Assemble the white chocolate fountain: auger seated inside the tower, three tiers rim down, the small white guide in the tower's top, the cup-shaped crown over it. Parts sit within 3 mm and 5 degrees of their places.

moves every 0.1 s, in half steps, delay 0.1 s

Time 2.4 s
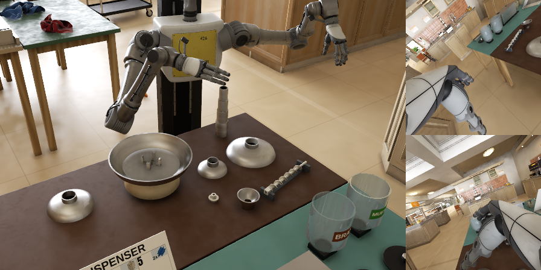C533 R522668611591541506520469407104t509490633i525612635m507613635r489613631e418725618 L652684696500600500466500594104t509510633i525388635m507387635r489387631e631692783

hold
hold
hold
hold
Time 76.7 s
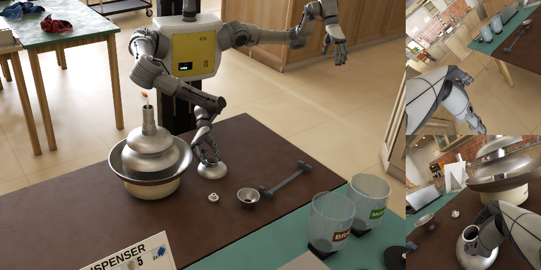C533 R515746578551561439423500436026t514520634i516577635m507547580r489544570e451662601 L652683696500600500466500594104t509510633i525388635m507387635r489387631e631692783

R498482502t502526494m500500497r500500497
R500468502t502529493i503472492m500500497r500500497
R500456500t503529493m500500497r500500497
R498448500t503529492m500500497r500501497
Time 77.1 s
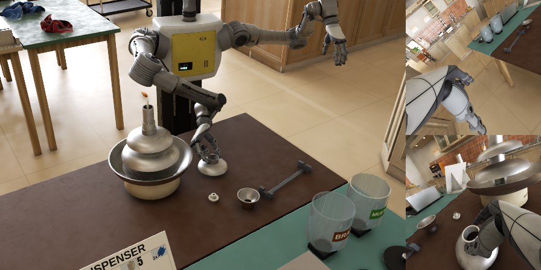C533 R515741578551562440423500436025t514520634i517575635m507547575r489544566e451659602 L652683696500600500466500594104t509510633i525388635m507387635r489387631e631692783

R496448500t503530492i504473491m500500497r500501497
R498464502t503529493m500500497r500501497
R498480500t503529493m500500497r500501497
Rt502529493m500500497
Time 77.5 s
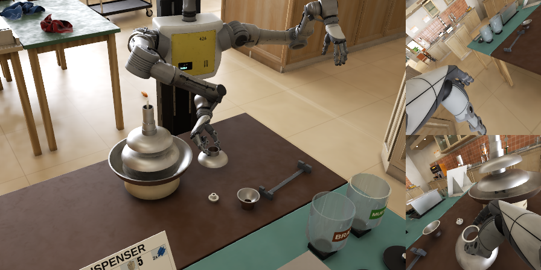C533 R515733578551562440423500436025t514520634i517575636m507547571r489545562e448652602 L652683696500600500466500594104t509510633i525388635m507387635r489387631e631692783

R498496500t503529493m500501498r500501498
Rt503529493m500501498r500501499
Rt503529493
Rt503529493
R494492500t503529493
R490484499t503529493
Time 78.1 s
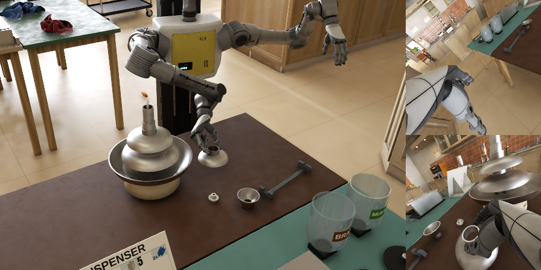C533 R515732578551562439423500436025t514520634i517575636m507548568r489547560e448651602 L652683696500600500466500594104t509510633i525388635m507387635r489387631e631692783

R488468499t503529493
R490452501500498500500t503529493
R500430504500494500500t503529493
R513416509500490500500t503529493
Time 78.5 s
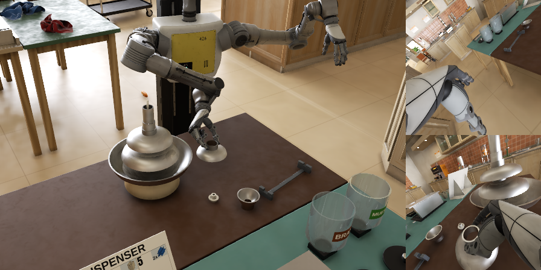C533 R513724578551562440424500435025t514520634i517575636m507548568r489547560e444646603 L652683696500600500466500594104t509510633i525388635m507387635r489387631e631692783

R519406513500488500500t503529493e483432521
R517400511500488500500t503529493
R507396508502486498500t503529493
R492396501502486498500t503529493
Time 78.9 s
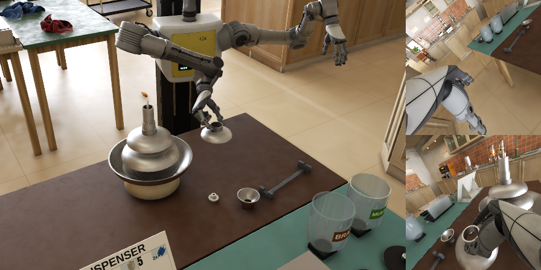C533 R517703580556562445430500428025t514520634i517575636m507548568r489547560e439632607 L652684696500600500466500594104t509510633i525388635m507387635r489387631e631692783

R475398492500486500500t503529493
R463400487500486500500t504529493
R451408481500486500500t504529493e401462543
R442414478500486498500t504529493
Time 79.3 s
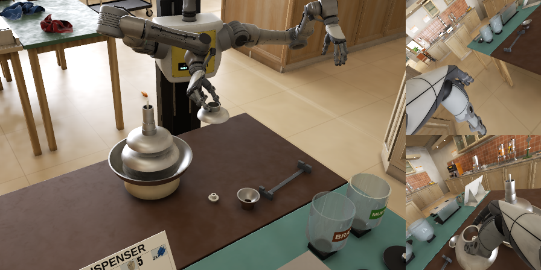C533 R512681578562562452438501421025t514520634i517575636m507548568r489547560e422620614 L652683696500600500466500594104t509510633i525388635m507387635r489387631e631692783

R434418474500486498500t504529493
R428422471500486500500t504529493
R424428467500486500500t504529493
R419434465500486498500t504529493
